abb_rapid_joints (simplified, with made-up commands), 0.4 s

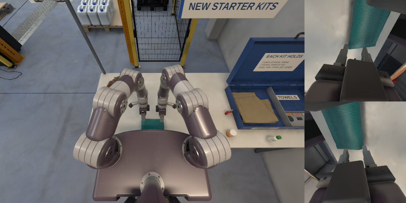R joints -18 75 14 83 14 32 -85, 334 -72 866, -42 0 -91, 91 -1 -42, 44. L joints -18 68 32 68 12 36 -84, 342 66 865, -41 0 -91, -91 1 41, 44. Torso joints 904. Base. Head 0 62. Camera 9 0 1760, 47 0 -88, 0 -100 0
T_ROB_R: MoveAbsJ [-17.8,75.2,14.4,82.7,13.6,31.9,-85.1], v10, fine, tool0;
T_ROB_R: g_MoveTo 43.8;
T_ROB_L: MoveAbsJ [-18.5,67.7,31.9,67.9,12.3,36.0,-83.6], v10, fine, tool0;
T_ROB_L: g_MoveTo 44.0;
Set_torso [903.7];
Set_base [0.0,0.0,0.0];
Set_head [-0.1,62.1];

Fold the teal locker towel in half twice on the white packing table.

T_ROB_R: MoveAbsJ [-16.6,78.1,11.5,77.2,11.0,37.3,-83.3], v60, fine, tool0;
T_ROB_L: MoveAbsJ [-17.1,71.4,27.9,62.7,10.1,41.2,-82.4], v60, fine, tool0;
Set_base [-26.3,0.0,0.0];
